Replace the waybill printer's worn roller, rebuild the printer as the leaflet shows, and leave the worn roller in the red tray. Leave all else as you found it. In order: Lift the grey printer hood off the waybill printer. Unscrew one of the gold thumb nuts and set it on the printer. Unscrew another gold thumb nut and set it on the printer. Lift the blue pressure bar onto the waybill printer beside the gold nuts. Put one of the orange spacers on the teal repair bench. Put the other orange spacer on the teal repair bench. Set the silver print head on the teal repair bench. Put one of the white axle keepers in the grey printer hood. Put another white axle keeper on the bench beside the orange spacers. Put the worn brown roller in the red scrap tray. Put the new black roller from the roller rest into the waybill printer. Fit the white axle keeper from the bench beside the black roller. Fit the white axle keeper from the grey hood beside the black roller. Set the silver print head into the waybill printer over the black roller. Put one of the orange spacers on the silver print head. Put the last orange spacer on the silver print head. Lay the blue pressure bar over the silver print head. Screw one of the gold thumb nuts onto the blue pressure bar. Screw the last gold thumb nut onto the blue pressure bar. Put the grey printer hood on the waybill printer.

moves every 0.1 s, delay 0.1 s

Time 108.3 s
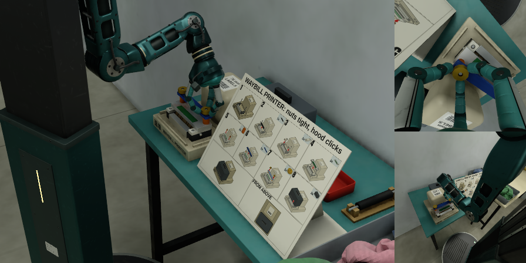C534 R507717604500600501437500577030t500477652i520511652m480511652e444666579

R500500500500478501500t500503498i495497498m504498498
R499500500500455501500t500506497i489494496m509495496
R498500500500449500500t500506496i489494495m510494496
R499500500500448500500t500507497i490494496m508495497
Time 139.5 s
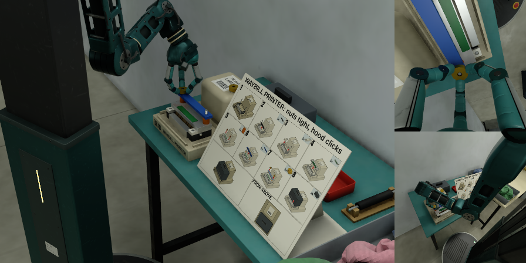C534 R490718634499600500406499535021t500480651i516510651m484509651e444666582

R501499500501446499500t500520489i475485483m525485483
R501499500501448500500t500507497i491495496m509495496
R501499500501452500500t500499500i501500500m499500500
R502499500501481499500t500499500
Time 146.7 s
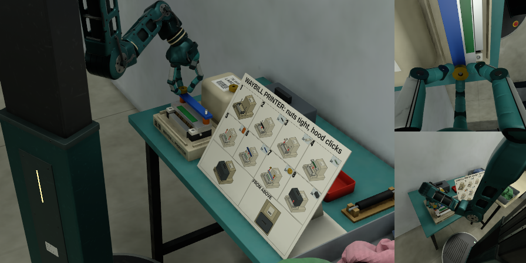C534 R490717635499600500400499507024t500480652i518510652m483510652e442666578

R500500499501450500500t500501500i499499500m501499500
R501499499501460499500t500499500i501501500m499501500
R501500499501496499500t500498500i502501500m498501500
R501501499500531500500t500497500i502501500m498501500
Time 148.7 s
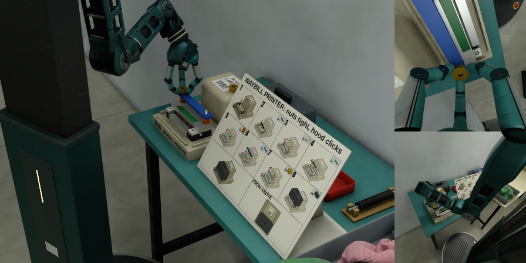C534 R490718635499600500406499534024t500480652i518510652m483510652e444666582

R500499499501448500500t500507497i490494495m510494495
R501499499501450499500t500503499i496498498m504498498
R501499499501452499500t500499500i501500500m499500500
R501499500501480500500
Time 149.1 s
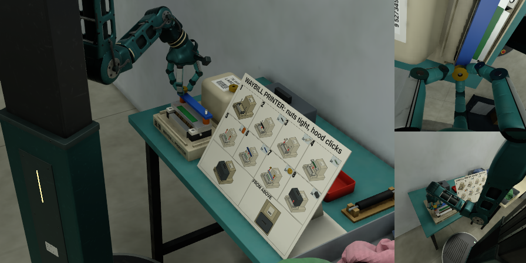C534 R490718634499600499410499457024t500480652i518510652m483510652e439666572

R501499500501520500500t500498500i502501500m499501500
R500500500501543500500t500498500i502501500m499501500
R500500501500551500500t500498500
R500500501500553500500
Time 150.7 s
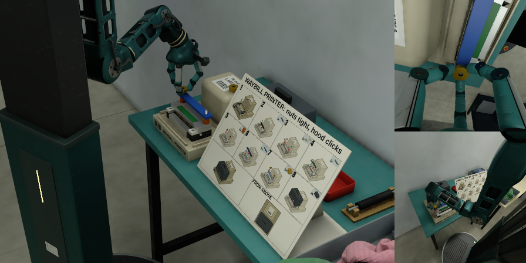C534 R490717635499600499407499464024t500480652i518511652m484509651e439666573

R501500499501504500500t500498500m499501500
R500501499500535501500t500498500i501501499m499500499
R499501500500549500500
R500500501500552500500
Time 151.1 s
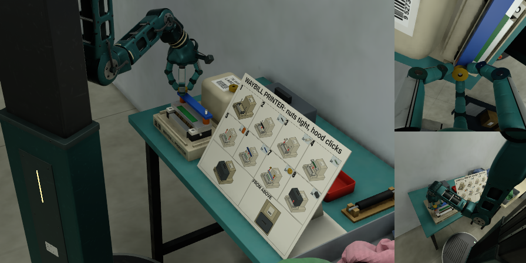C534 R490717634499600500408499462028t500477652i520511652m481511652e439666572

R500499501500553500500
R500500501499553500500t500502501i498499501m499501501
R500500501499553500500t500503501i497498501
R500500500499543501500t500504501
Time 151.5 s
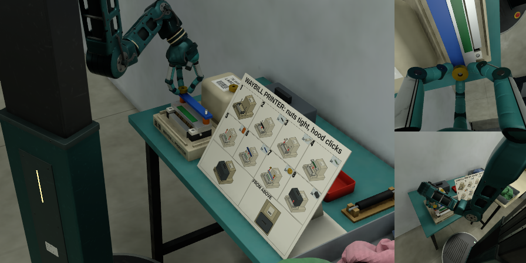C534 R490717634500600501404500529030t500477652i520512652m481511652e444666582

R500500500499504501500t500502499i497499499m503498499
R500500500500466501500t500505497i493496496m508495496
R500500500500450500500t500508495i488493493m512493494
R500499499500447500500t500509496
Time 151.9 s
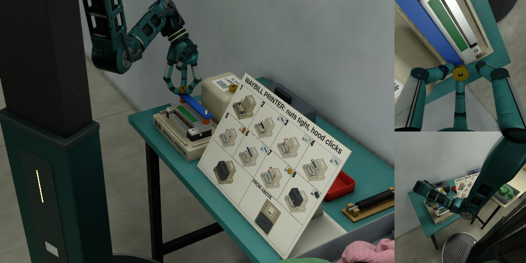C534 R490717635500600500418500557027t500479653i519511653m481511652e445666584

R500499499501447500500t500509496i488493494m511494495
R501499500501447500500t500507497i492495496m507496497
R501499500501449500500t500502499i498499499m502499499
R501499500501456499500t500499500i501500500m499500500
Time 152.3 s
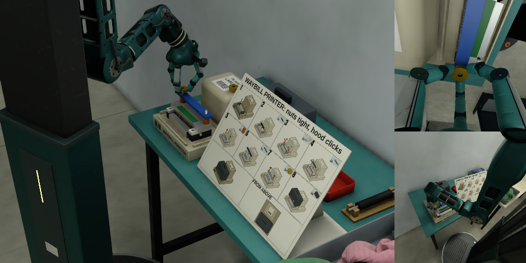C534 R490718634499600499404499471024t500480652i518510652m483510651e440666574

R501499500501489499500t500498500i501501500m499501500
R500499500501526500500t500498500i502501500m499501500
R500500500501545500500
R500500501500551500500t500499500
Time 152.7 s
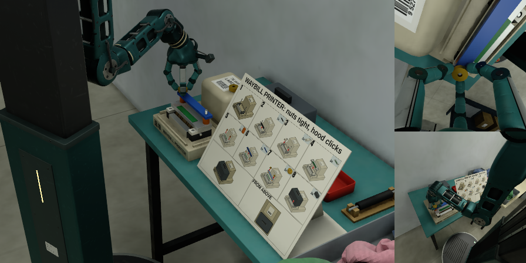C534 R490717634500600499415499448028t500478652i519511652m481511652e438666572

R500500501500553500500
R500500501500553500500t500500501m499501501
R500500500499553501500t500504501i496498501m502499501
R500500500499552501500
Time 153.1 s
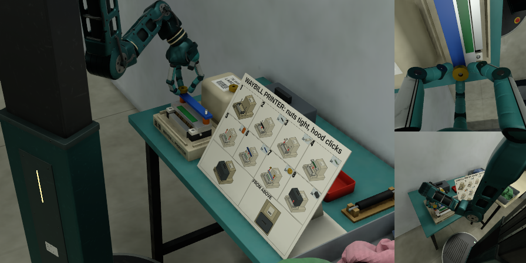C534 R490717634500600501405500532030t500477652i521512652m480511652e443666581

R500500500499537501500t500504500i496498500m504498500
R500500501499516501500t500503498i496498497m503498498
Rt500507496i490494494m508495495
Rt500511495i485491492m513493493
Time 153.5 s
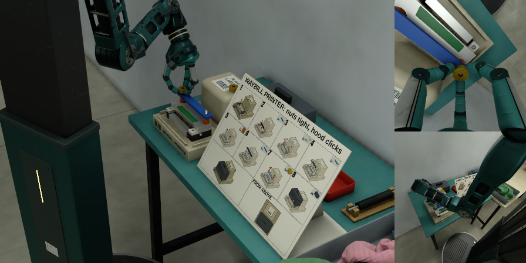C534 R490717634500600500435500576026t500480653i519511653m482511653e448665589

Rt500508497i488493495m509495496
Rt500506497i490494495m507496497
R500499500500493500500
R500499500501473500500m508496497
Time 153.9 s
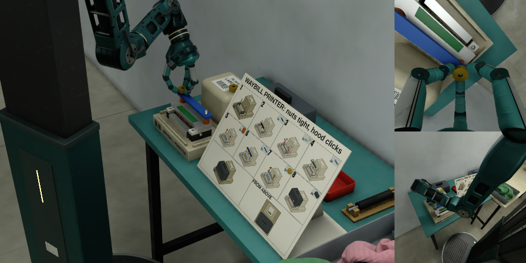C534 R490717634500600500434500575024t500480652i518511652m483510652e448665590

R500499500501455500500
R500499500500448500500
R500499500500448500500t500508497i489493494m509495496
R500499500501447500500t500509496i487493493m511494494
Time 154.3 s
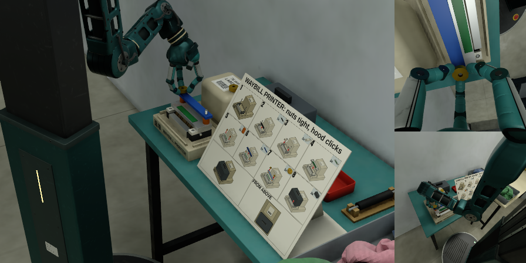C534 R490717634499600500404499528024t500480652i518511652m482510652e444666581

R500499500501448499500t500506498i491495496m507496497
R500499500501450499500t500501499i498499499m502499499
R500499500501458499500t500499500i501500500m499500500
R500499500501492500500t500498500i501501500m499501500
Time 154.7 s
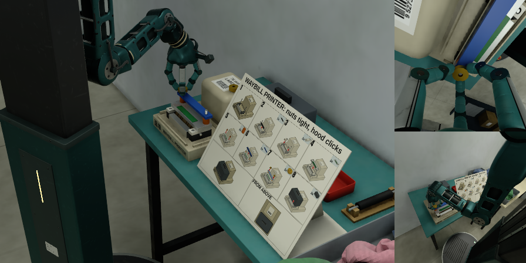C534 R490717634499600500416499445026t500479652i519511652m482510652e438666572

R500500500500529500500t500498500i502501500m498501500
R500501500500547500500t500498500m498501500
R500500500500552500500
R500500500499553500500t500499500
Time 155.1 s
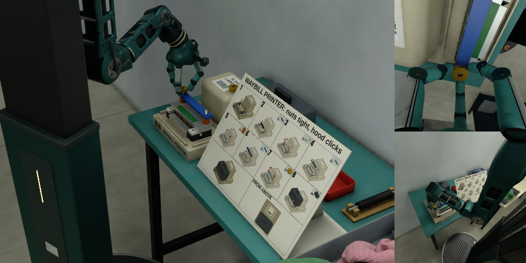C534 R490717634499600500403500474030t500477652i521512653m480511652e439666573

R500500500499553500500t500501500i498499500m501500500
R500500500499553500500t500504500i495497500m504498500
R500500500499550501500
R500500500499517501500t500504500m504498500
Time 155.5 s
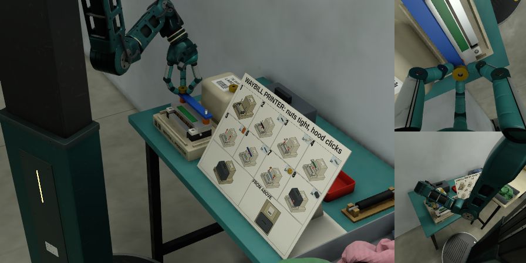C534 R490717634500600501420500560027t500478652i519511653m481511652e445666584

R500500500499474501500t500503498i495497497m503498498
R499500500500452500500t500507497i490494494m507496496
R499500499500447500500t500510495i485491491m512493493
R500499499500447500500i486492493
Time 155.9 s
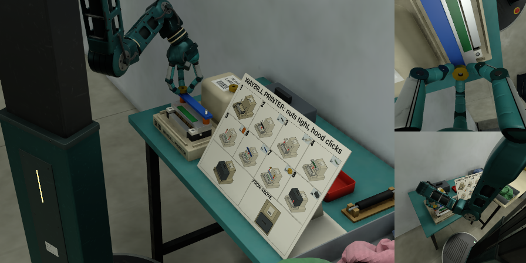C534 R490717635499600500404499526024t500479652i518510652m483510652e444666582

R500499499500447500500t500508496i489493494m509495495
R500499499501449500500t500503499i495497498m504498498
R500499499501451500500t500499500i501500500m499500500
R501499499501477499500t500498500m499501500
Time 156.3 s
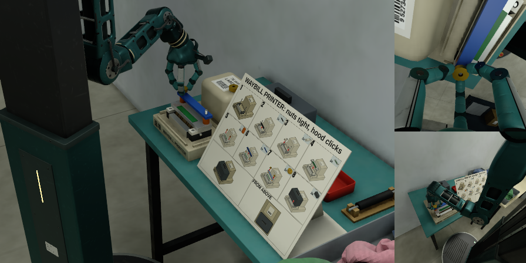C534 R490717635499600499413499451024t500479652i518510652m483510651e439666573

R501499499501516499500t500498500i502501500m498501500
R500500500501541500500t500497500i502501500m499501500
R500500501500550500500
R500500501500552500500
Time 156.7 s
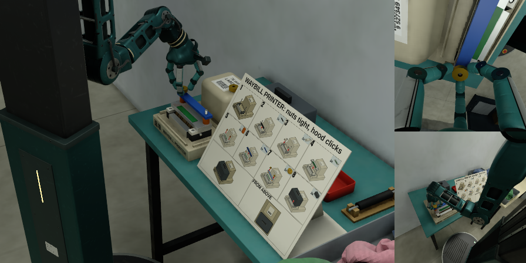C534 R490717634500600500406500467029t500477652i520511652m480511652e439666573

R500500501500553500500i501501500m499501500
R500500500499553501500t500504501i496498500m503498501
R500500500499554501500
R500500500499533500500t500504500
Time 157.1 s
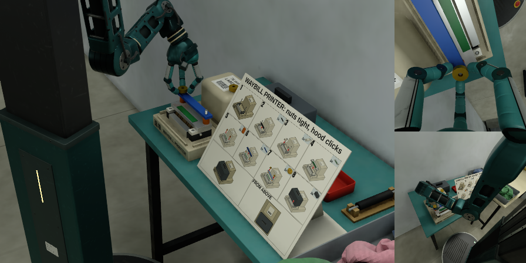C534 R490717634500600501410500544031t500476652i521512652m480512652e445666583

R500500501499490500500t500501499i498499499m502499499
R500500500500459501500t500505497i492496496m507496496
R500500499500449501500t500507497i490494495m509495495
R500500499500447500500t500508496i489493494m509495495
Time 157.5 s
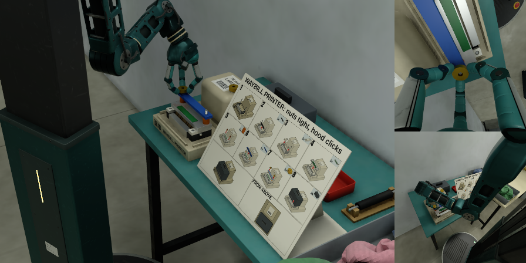C534 R490717635500600500410500543026t500479652i519511653m483510652e445666583

R500500499501447500500t500509496i488493494m510494495
R500499499501448500500t500505498i494496497m505497497
R501499499501450500500t500501500i499500500m501500500
R501499500501463499500t500499500i501501500m499501500
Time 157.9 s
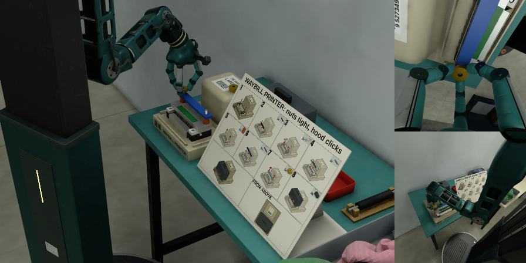C534 R490717634499600499410499457024t500479652i518510652m483510652e439666573

R501499500501500499500t500498500i502501500m499501500
R500500500501533500500t500497500i502501500m499501500
R500501500500548501500i502501500
R500500501500553500500m499500500
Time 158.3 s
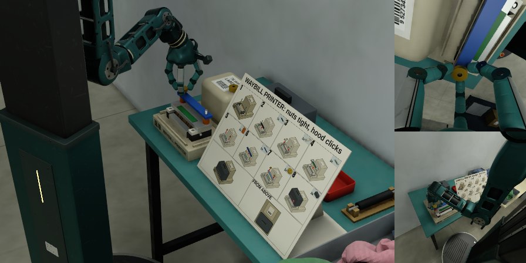C534 R490717634500600500405500468030t500477652i520512652m480511652e438666572

R500500501500553500500
R500500501499553500500t500502500i498499500m502499500
R500500500499553501500t500504500i496498500m504498500
R500500500499549501500
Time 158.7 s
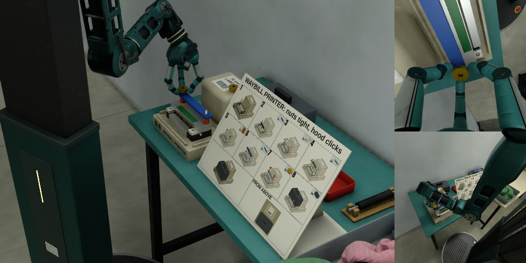C534 R490717634500600501411500546030t500477652i521512652m481511652e444666582

R500500500499531501500t500504500i496498500
Rt500503499i495497498m505497498
Rt500506497i490494495m510494495
R500500500500500500500t500507496m510494494
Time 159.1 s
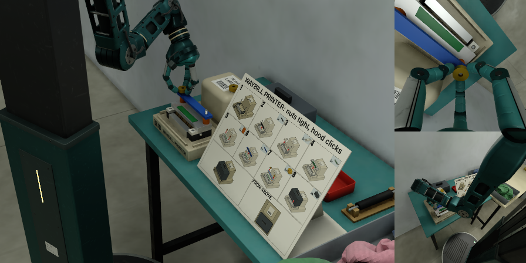C534 R490717634500600500434500576026t500479653i519511653m482510653e448665589

Rt500506497m509495495
R500499501500496500500
R500499501500478500500m509495496
R500499500500458500500
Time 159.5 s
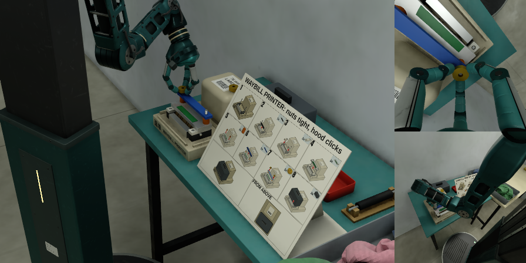C534 R490717634500600500433500574024t500480652i518511652m483510652e448665589

R499499500501449500500t500507497i490494495m510494495
R499499500501447500500t500508497i489493494m511494494
R500499500501447500500t500509496i487493493m513493493
R500499500501448499500t500507497i491495495m510495495
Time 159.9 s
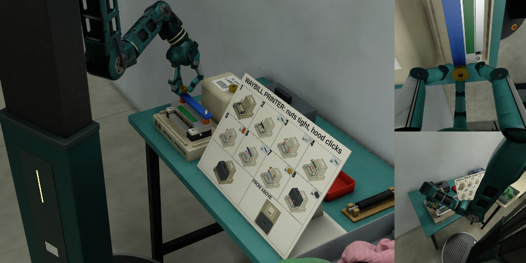C534 R490717634499600500400499502024t500480652i518510652m483510652e442666579

R499499500501450499500t500502499i497498499m503498499
R500499500501454500500t500499500i501500500m499500500
R500499499501485500500t500498500i501501500m499501500
R500499499500523500500t500498500i501501500m498501500
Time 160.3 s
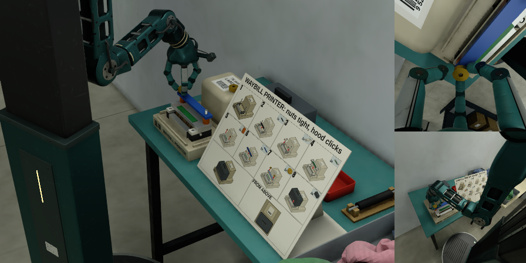C534 R490717634499600500421499439027t500479652i519511652m481511652e437666571

R499500500500544500500t500498500i502501500
R500501501500551500500
R501501500499553500500m498501500
R501500500499553500500t500499501m501500500
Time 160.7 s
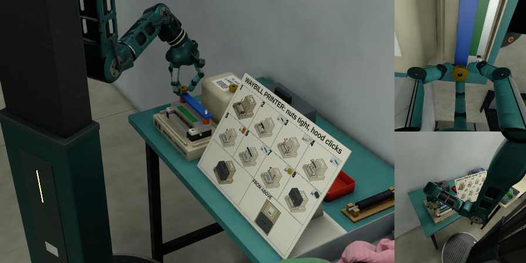C534 R490717634499600501400499500030t500476652i521512652m480511652e440666575

R500499500499553500500t500503501i496498500m504498500
R500500500499553500500
R500500500499525501500t500505500i496498500m501499500
R500500500499482501500t500502498i497498498m503498498
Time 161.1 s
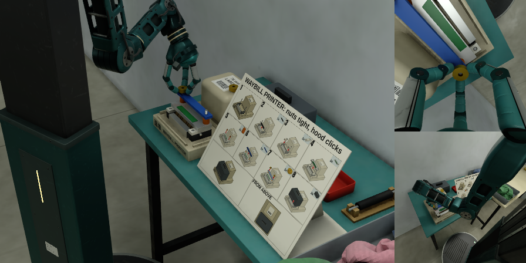C534 R490717634501600501427500568026t500478653i519511653m482510653e446665587

R499500500499455500500t500506497i492495496m508496496
R499500499500448500500t500509496i488493494m512493494
R500499499500447500500t500510496i487492493m513493494
R500499499501446500500t500509496i488493494m512493494
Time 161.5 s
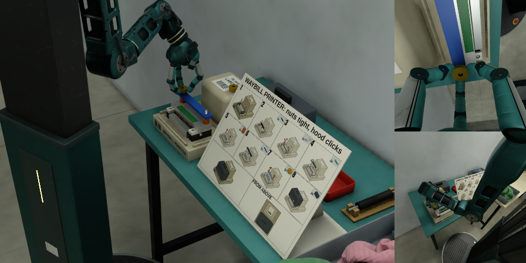C534 R490717635499600500401499511024t500480652i518510652m483510652e443666580

R500499499501448500500t500504498i494497497m506497497
R500499499501450499500t500499500i501500500m499500500
R501499499501470499500t500498500m499501500
R501499499501509500500t500498500i501501500m498501500
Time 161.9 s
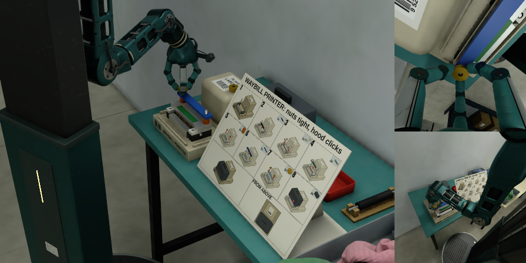C534 R490717634500600499419499441026t500479652i519511652m482510652e438666571

R500500499500537500500t500498500i502501500m499501500
R500501501500549500500t500498500
R500500501500552500500
R501499501500553500500m499501500
